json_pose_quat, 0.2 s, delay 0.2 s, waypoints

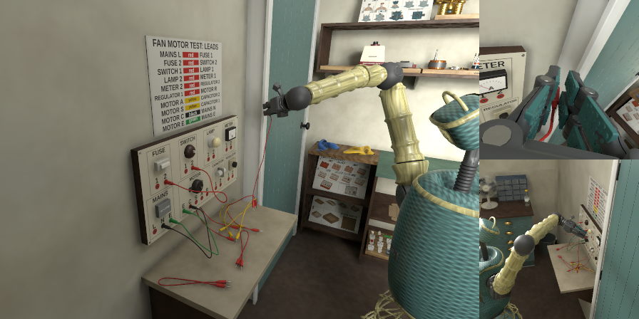R 696 -308 1286, 51 -80 -33, -84 -54 0, 11. Base. Camera 617 921 1500, 15 -93 -34, -99 -17 2
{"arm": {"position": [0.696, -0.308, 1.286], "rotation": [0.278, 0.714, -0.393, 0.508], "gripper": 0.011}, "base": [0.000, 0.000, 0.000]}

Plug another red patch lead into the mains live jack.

{"arm": {"position": [0.729, -0.323, 1.336], "rotation": [0.249, 0.735, -0.353, 0.522], "gripper": 0.006}, "base": [0.000, 0.000, 0.001]}
